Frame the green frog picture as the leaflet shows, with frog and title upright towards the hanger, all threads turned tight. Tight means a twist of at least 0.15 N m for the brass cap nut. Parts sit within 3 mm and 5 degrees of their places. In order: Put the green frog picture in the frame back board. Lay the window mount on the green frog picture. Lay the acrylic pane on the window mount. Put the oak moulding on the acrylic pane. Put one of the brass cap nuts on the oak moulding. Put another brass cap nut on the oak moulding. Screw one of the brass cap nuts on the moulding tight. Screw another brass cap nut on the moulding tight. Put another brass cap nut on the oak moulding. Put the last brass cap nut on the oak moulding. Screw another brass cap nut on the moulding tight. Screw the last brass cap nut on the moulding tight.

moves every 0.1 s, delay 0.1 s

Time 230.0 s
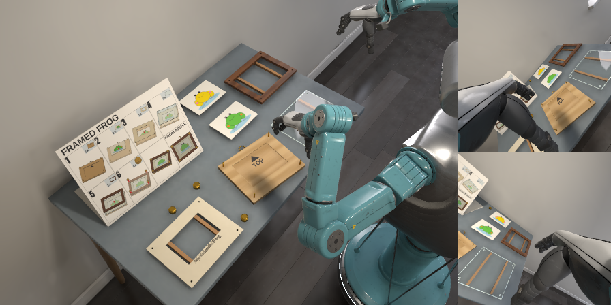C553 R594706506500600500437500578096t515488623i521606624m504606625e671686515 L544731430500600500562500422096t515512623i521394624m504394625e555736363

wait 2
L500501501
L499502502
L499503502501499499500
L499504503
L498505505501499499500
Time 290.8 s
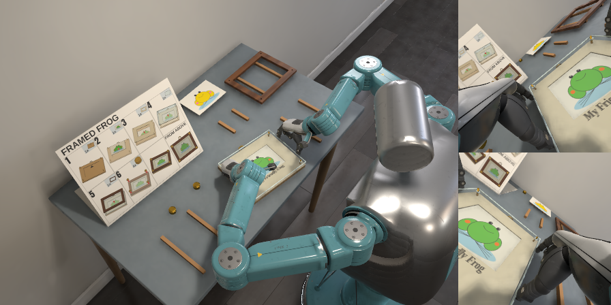C553 R551799482493600496438499578057t512498624i514597626m506544572e616752521 L503799443506600506563501422058t512502624i514403626m506456573e500749349

R498500498 L502500500
R499500497
L502501501
R499500498
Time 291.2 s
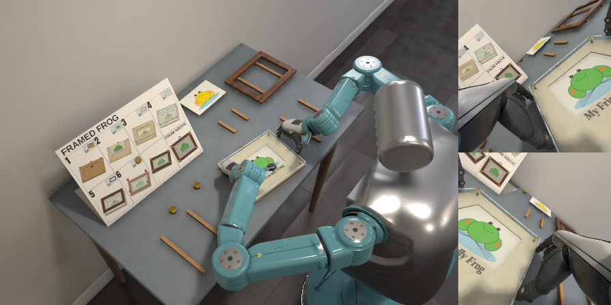C553 R551800481493600496438499578057t512498624i514597626m506544572e616753521 L503800443506600506563501422058t512502624i514403626m506456573e500749349

hold
hold
R498501499 L502501501
R498503499 L502502501
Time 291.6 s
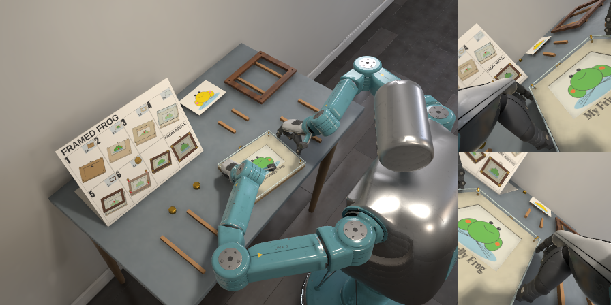C553 R551800481493600496438499578057t512498624i514597626m506544572e616753521 L503800443506600506563501422058t512502624i514403626m506456573e500750349

R499504498 L502503501
R499503498 L502504501
R498502499 L502503501
R499502499i501499500 L502502501
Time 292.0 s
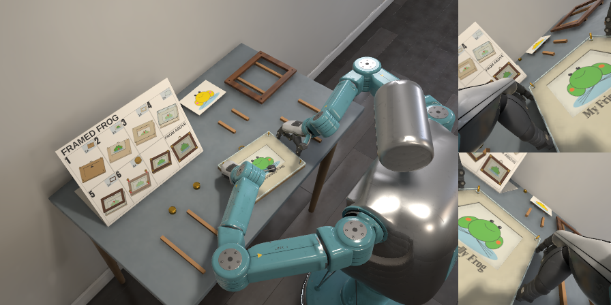C553 R551801481493600496438499578057t512498624i514597626m506544572e616754521 L503802443506600506563501422058t512502624i514403626m506456573e500750348

R500501500t503499500i501500500 L500501500
R502500501t503497500i501502500m500500501 L499500499t503502500i501499500m500500501
R503500502t503496500i501503500m500500502 L497499498t502503500i501498500
R503499503 L496499497t502503500m500500501
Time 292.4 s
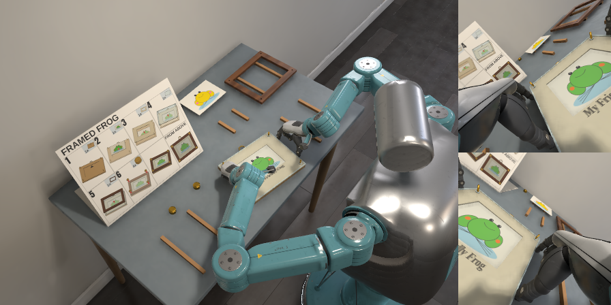C553 R552802482493600496438499578060t514496624i515598625m506544573e617754521 L502802442506600506563501422060t514504624i515402626m506456573e500750348

R503495503 L497495497m500500501
R502489502 L498489498
R502480501 L499480499
R501473501 L499473499
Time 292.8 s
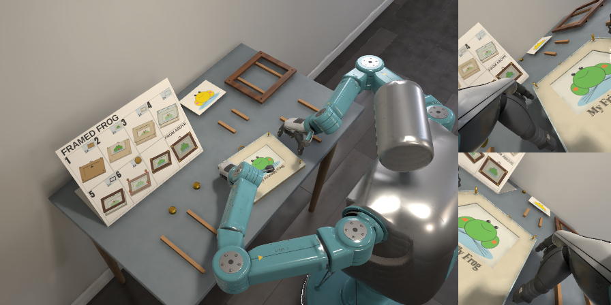C553 R553797483493600495438499578062t515494624i515599625m506544574e618752522 L501797441506600506563501422062t515506624i515401626m506456574e500748346

R501473501e499482501 L499473499
R500479500 L500478500
R500488500 L500488500
hold
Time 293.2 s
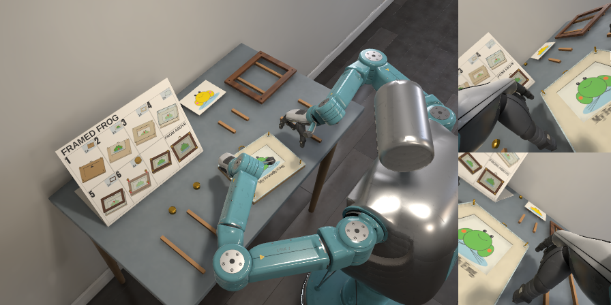C553 R553788483493600496438499578062t515494624i515599625m506544574e618746522 L501788441506600506563501422062t515506625i515401626m506456574e500745346

hold
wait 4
B502498500
B508489500
B516476499
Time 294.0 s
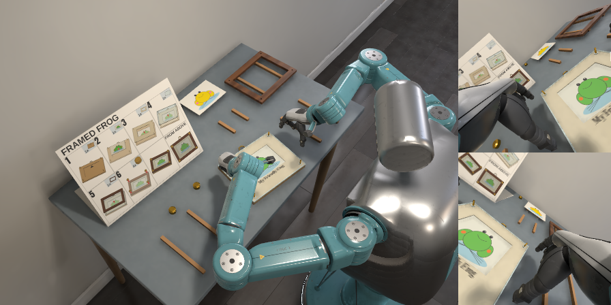C553 R553787484493600496437499578062t515494624i515599625m506544574e618746525 L501788443506600507563501422062t515506625i515401626m506456574e500745349

B524465499
B530458499
B532455499
B531455498
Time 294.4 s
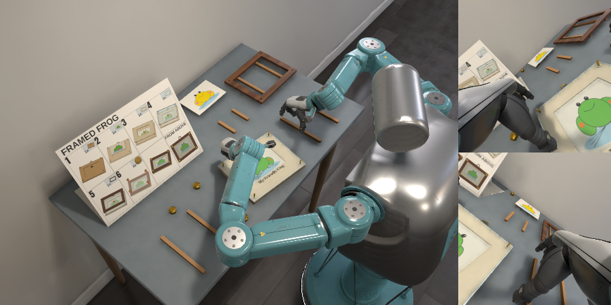C553 R555788507493600496438499578062t515494624i515599625m506544574e620746546 L503788465506600506563501422062t515506625i515401626m506456574e502745371

B527460498
B521468499
B514480500
B506492500
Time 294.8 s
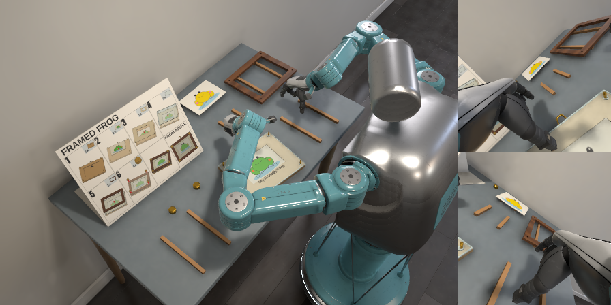C553 R557788525493600495438499579062t515494624i515599625m506544574e623746564 L505788483506600506562501422062t515506625i515401626m506456574e504745389

hold
hold
hold
hold
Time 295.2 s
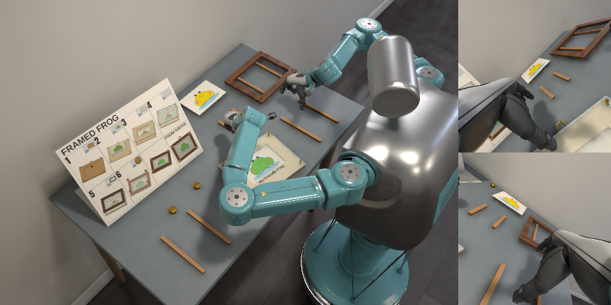C553 R557788525493600496438499579062t515494624i515599625m506544574e623746564 L505788484506600506562501422062t515506625i515401626m506456574e504745389

hold
hold
R499500514500499500500t500505500i500495500 L501500512500499500500t500495500i500504500
R498501529500498500500t500505501i500496501m500500499 L502501526500498500500
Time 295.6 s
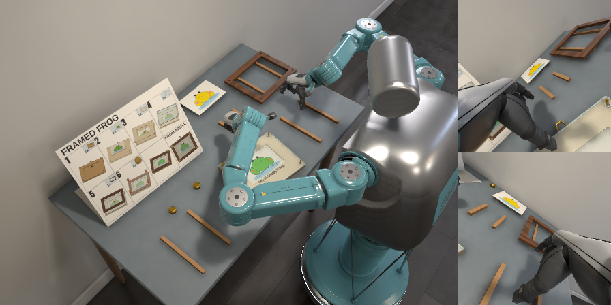C553 R557788527493600496438499578060t515495624i515598626m506544574e625746565 L505788485506600506563501422060t515505625i515402626m506456574e503745391

R497502543500497500500t500502500i500499500m501500500 L503501538500497500500i500503500
R496502550500496500500t500502500i500498500m501500500 L503501544500496500500t500497500i500502500
R496501553500495500500t500508501i500492501m500500498 L504501547500495500500t499500500i500500499
R496502554500495500500t500501500i500499500m499500500 L504502548500495500500t500496500i500503500m500500499e505498551
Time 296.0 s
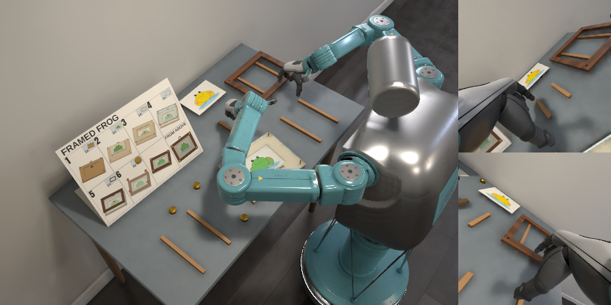C553 R555788551494600495432500574050t515502625i515591626m507544573e638747570 L507789506506600506568500426054t515500625i515406625m506456574e503746411

R496502554500496500500t500504500i500497500m499500500 L504502547500496501500t500501500i500499500m500501500
R496501554500496501500t500497499i500503499m500500501 L504501547500496501500i500499500m500501500
R496501554500496501500t500502500i500499500e514497502 L504502547500496500500m500500501
R496502554500496500500t500497499i500503499 L503501548501496500500m500499500
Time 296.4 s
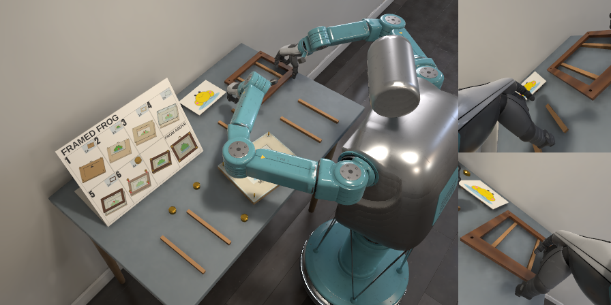C553 R554789572494600494429500570051t515502625i515592626m506544574e647746571 L509789524506600505572499430054t515501625i515406625m506457574e508745433

R496501554500495500500t500498500 L503501547501496501500
R497502552500495500500t500497500 L504502546501496501500
R497501545501497501500 L503501540500496501500
R497501534501498501500 L502501530500497500500
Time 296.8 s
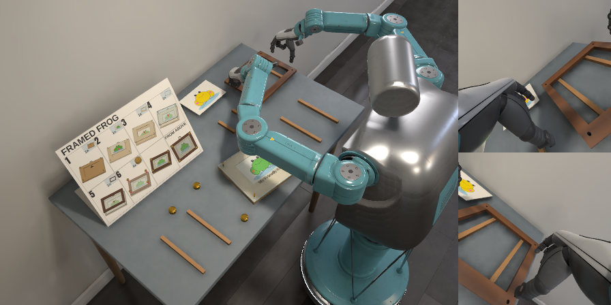C553 R553790594495600493424501565055t515499624i515594625m506544574e646747571 L510790544505600505576499435055t515501625i515406625m506456574e519745452

R498500518 L501500516
R500500505501499500500
L499500500501500501500
hold
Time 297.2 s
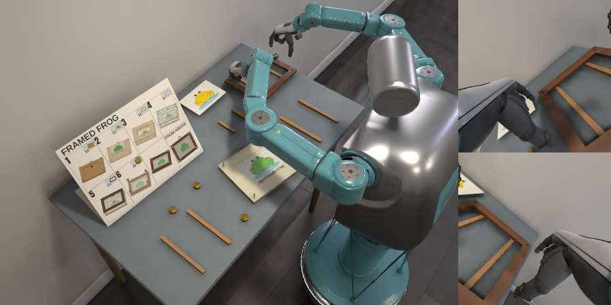C553 R553790598495600494423500564055t515499625i515594625m506544574e645747571 L511790548505600506576500436055t515501625i515406625m506456574e523745456

R500500500
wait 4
R499500500
hold
hold
hold
R500514499 L500514501
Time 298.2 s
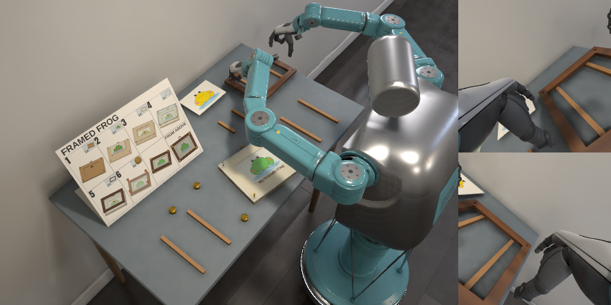C553 R552790598495600494423500564055t515499625i515594625m506544574e645747571 L511790548505600506576500436055t515501625i515406625m506456574e523745455

R500527499499500500500 L500527501e501510501
R500529499 L500529501500499500500
R500522500 L501521501
R499513498 L502513501
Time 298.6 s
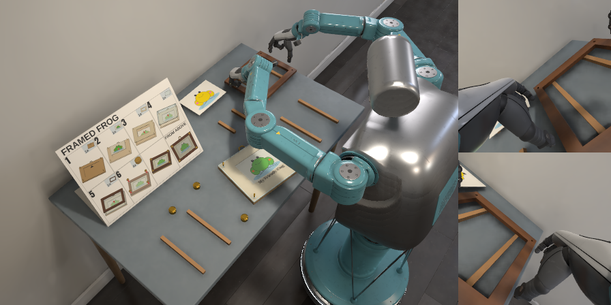C553 R552800598495600493423500564055t515499625i515594625m506544574e645752570 L511800548505600506577500436055t515501625i515406625m506456574e523750456

R498507497 L502506502
R497502496e497497500 L503503503
R497501496 L503501504
R496500496500500500500 L503500504
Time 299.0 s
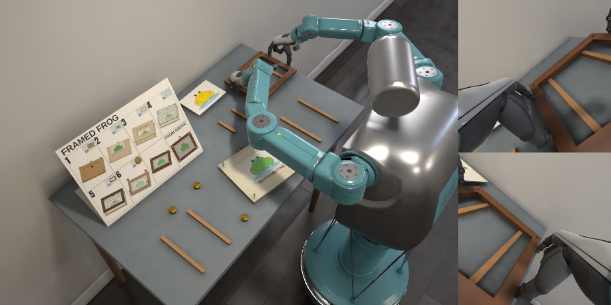C553 R552802597495600494423500564055t514499624i514594625m506544574e645751570 L511802549505600506577500436055t514501624i515406625m506456574e525751457

R496500496i501500501 L503500504
R497500496t503500500i502500501 L503500503t504499500
Rt504500500
Lt505499500i502500500
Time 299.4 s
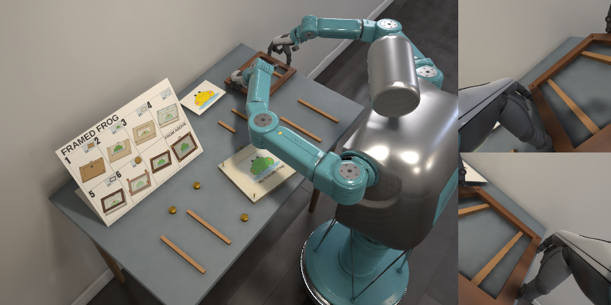C553 R551802597495600494424500565055t512499624i513595625m506544574e644751570 L512802550505600506577500437055t512501624i514406625m506456574e525751458

Rt503501500 Lt506499500
Ri502499500m500500499 Lt507499500i503500500
R497498497 L503498502
R497496497i502498500 L503495503t508499501
R497492496m500500499 L503492503t507499501
R498488496 L504488502t507498501i502500501
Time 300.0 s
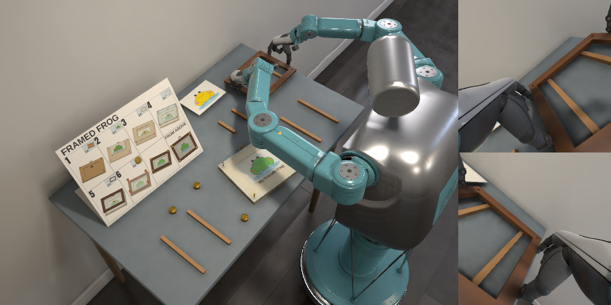C553 R551800597495600494424500565054t511500624i513594625m506544573e644751570 L511801550505600506577500437055t513501624i515406625m506456574e525750458

R498479496 L504478502t508498501
R497470497i502499501 L504469503
R497470496 L504469503
R497476496 L504476503t505499500i501500500
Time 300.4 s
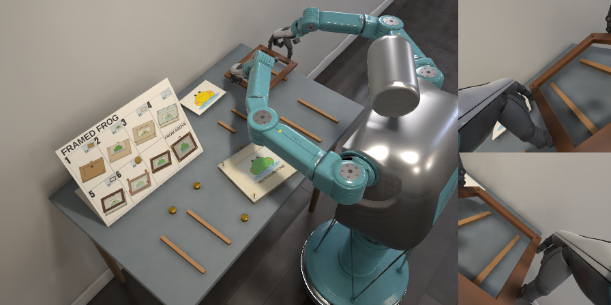C553 R551791597495600494424500565054t511500624i513595625m506544572e644747571 L511791550505600506577500436055t514501625i515405626m506456574e525745457

R497486496 L504486503t502499500m500500499
Rm500500501 Li500500499
Lt502499500i500501500
L503498502m500500499
B499501500
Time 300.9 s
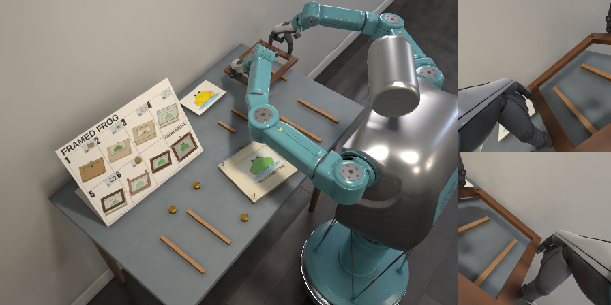C553 R551787597495600494424500565054t511500624i513595625m506544573e644746571 L512788550505600506577500437055t511501624i514406625m506456573e525744458

B492506501
B481514502
L504496500 B473520502
B473519502
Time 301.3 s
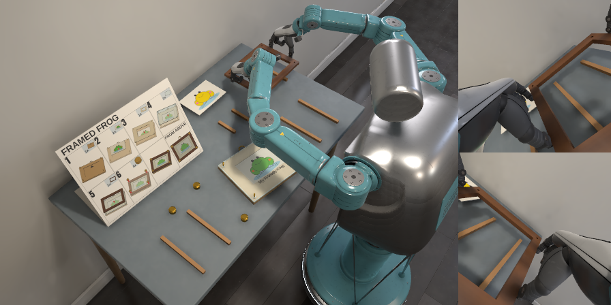C553 R553787588495600494423501564054t511500624i513595625m506544573e645746562 L513788540505600506578500437055t511501624i514406625m506456573e527744448

B483512501
hold
hold
hold
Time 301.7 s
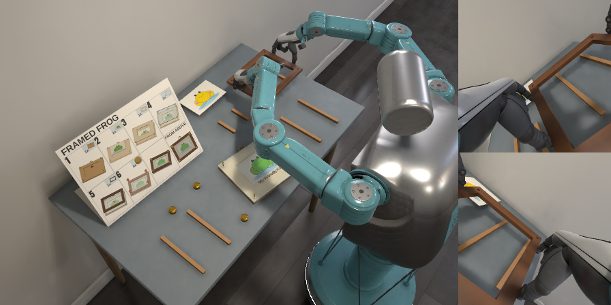C553 R554788582495600494423500564054t511500624i513595625m506544573e646746557 L514788535505600506578500437055t511501624i513406625m506456573e528744443

hold
hold
hold
R498499484500500500500 L502499490500502500500
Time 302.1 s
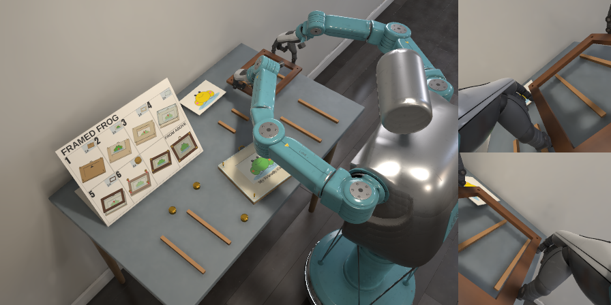C553 R554787583495600494423500564054t511500624i513595625m506544573e646746557 L514788535505600506578500437055t511501624i513406625m506456573e528744443

R497499468500501500500 L500498475
R496498454500502500500 L497498462501503499500
R497499446499502501500 L496499455501504499500
R497499442499502501500 L497499452500504499500e473501452
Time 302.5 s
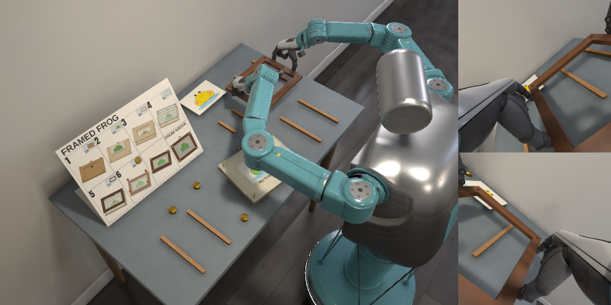C553 R553787566495600494426500567054t511500624i513595625m506544573e647746557 L512787520505600506575500434055t511501624i513406625m506456573e516746428

R497499442499502500500 L497499451500504499500e478499452
R496499441500502500500 L496499451500504499500
R497499441500503500500 L496499451500504499500
R497499442499503500500e473497493 L497499451500504499500
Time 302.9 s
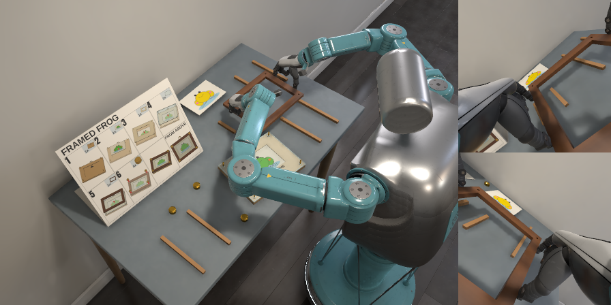C553 R552787542494600495429499570054t511500624i513595625m506544573e640747556 L509787498505600506572501431055t511501624i513406625m506456573e508746406

R497499442499502500500e469496491 L497499451500504499500
R497499442499502500500e465498487 L497499451500504500500
R497499442499502500500 L497499452499504500500
R497499442500502500500 L497498452500504499500
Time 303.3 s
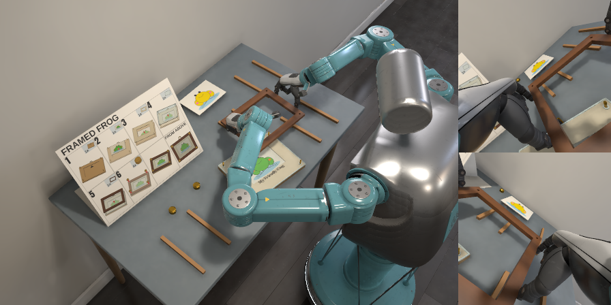C553 R551787518494600495432500573054t511500624i513595625m506544573e627746551 L506787477505600506569501428055t511501624i513406625m506456573e506746384

R497499442500503500500 L497499451500504499500
R496499442499503500500e457491472 L496500451500504499500
R496499443499502500500e459477468 L497500452500504499500
R497502446500502500500e462470465 L497503455500504500500
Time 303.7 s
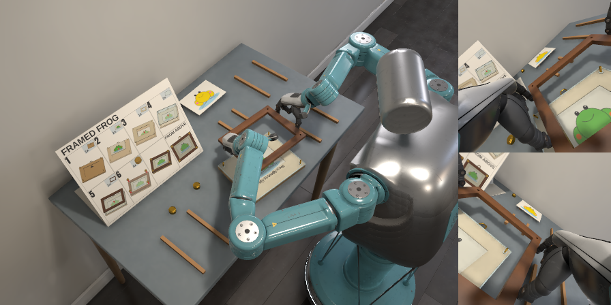C553 R550788495494600495436500577054t511500624i513595625m506544573e609742539 L503788455506600505565500424055t511501624i513406625m506456573e512746360

R498506451500502500500e467471464 L498507460500503500500
R498511469e480480475 L500512476500502499500
R498513487e491493488 L502512491
R498508496e497500496 L503508500
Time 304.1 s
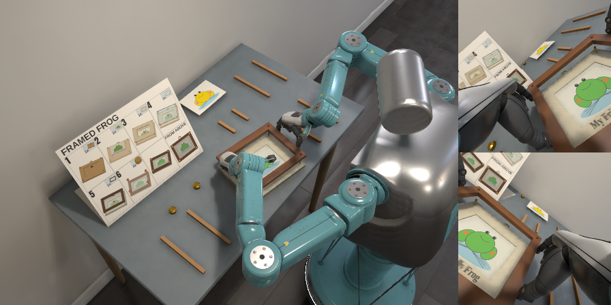C553 R550792481494600496438500578054t511500624i513595625m506544573e600734529 L502792443506600505564500423055t511501624i513406625m506456573e518745348

R498502498
hold
hold
hold
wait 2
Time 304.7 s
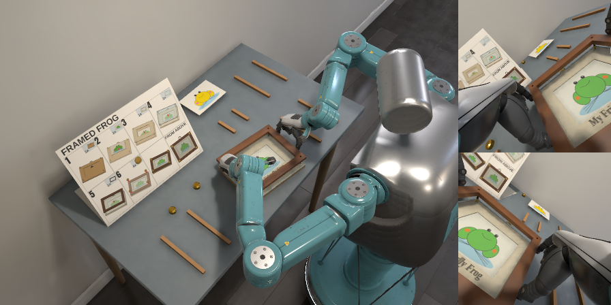C553 R550793481494600495437500578054t511500624i513595625m506544573e600734529 L502793443506600505564500423055t511501624i513406625m506456573e518745348

R499500498 L503500502
L504501502
R499501498 L505502502
R500501498 L505501502
R500501498 L505501502
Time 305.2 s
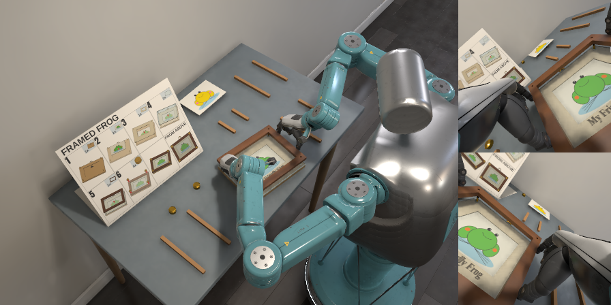C553 R550794481494600495437500578054t511500624i513595625m506544573e600735529 L503794443506600505564500423055t511501624i513406625m506456573e518746348

R499501499
R499500499 L504501502
hold
hold
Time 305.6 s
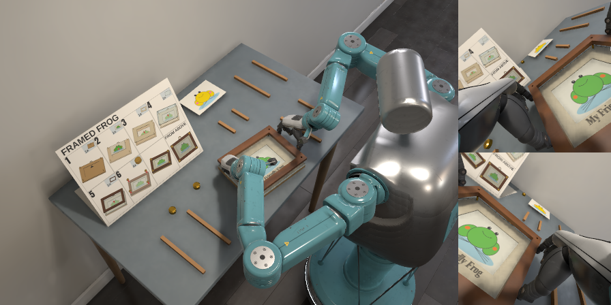C553 R551794481494600495437500578054t511500624i513595625m506544573e600735529 L503794443506600505564500423055t511501624i513406625m506456573e518746348

R498499498
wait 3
R498500498 L503499501
L502500501
R498501498 L502501502
R498503498 L503503502
R498503498 L503503502
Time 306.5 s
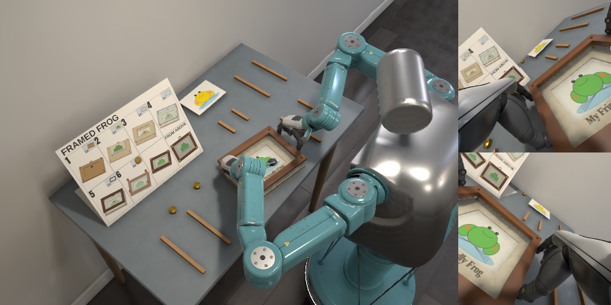C553 R551795481494600495437500578054t511500624i513594625m506544573e600736529 L503795443506600505564500423055t511501624i513406625m506456573e518746348

R498503498 L503503502
R498503498 L503503502
R498503498 L503503502
R498502498 L503503502
